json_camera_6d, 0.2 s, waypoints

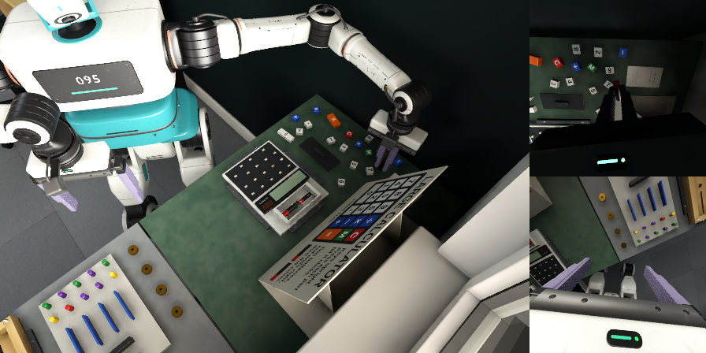R -337 49 746, 3 52 85, -99 13 -4, 128. L 330 -35 986, 4 53 85, 78 52 -36, 13. Base. Camera 905, -3 -52 -85
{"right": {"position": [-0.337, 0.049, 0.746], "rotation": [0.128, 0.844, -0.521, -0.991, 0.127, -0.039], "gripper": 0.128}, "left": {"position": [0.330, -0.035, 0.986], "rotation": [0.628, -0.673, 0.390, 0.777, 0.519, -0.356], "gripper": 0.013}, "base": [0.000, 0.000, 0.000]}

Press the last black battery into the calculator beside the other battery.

{"right": {"position": [-0.337, 0.049, 0.746], "rotation": [0.128, 0.844, -0.521, -0.991, 0.127, -0.038], "gripper": 0.128}, "left": {"position": [0.309, -0.039, 0.990], "rotation": [0.635, -0.668, 0.387, 0.772, 0.525, -0.359], "gripper": 0.000}, "base": [0.000, 0.000, 0.001]}
